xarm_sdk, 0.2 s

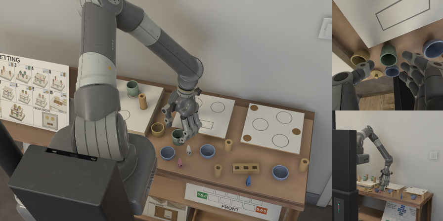R 446 -72 98, -24 14 -96, -50 -87 0, 64, tips 0 -45 176, 30 43 178, 0 43 178, -30 42 178. Camera -404 -336 1302, 60 21 -77, 25 -97 -7
arm.set_servo_cartesian([445.7, -72.4, 98.4, -179.8, 16.4, -29.6])
arm.set_gripper_position(360)
arm.move_thumb(0.0, -44.8, 176.0)
arm.move_index(30.3, 42.6, 178.0)
arm.move_middle(0.0, 42.9, 178.0)
arm.move_ring(-30.3, 42.5, 178.1)

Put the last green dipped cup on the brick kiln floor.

arm.set_servo_cartesian([445.5, -72.6, 76.8, -179.7, 16.2, -30.0])
arm.set_gripper_position(362)
arm.move_thumb(0.0, -45.3, 176.0)
arm.move_index(30.3, 42.8, 178.1)
arm.move_middle(0.0, 43.2, 178.1)
arm.move_ring(-30.3, 42.7, 178.2)
